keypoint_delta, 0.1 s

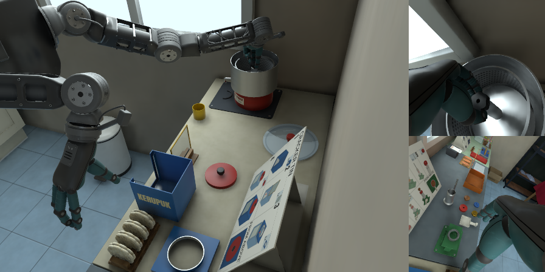R -260 525 409, 12 99 3, -53 9 -84, 96, tips 15 -12 123, 21 106 124, 4 106 125, -13 107 122. L 161 721 1258, 1 100 1, 27 0 -96, 31, tips 15 -24 124, 23 -70 125, 6 -70 125, -10 -40 66. Camera 920, -5 67 74, 100 7 0

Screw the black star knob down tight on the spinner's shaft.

R500500500 L500500500497500504502500496t500501500i500499500m500501500r500500500
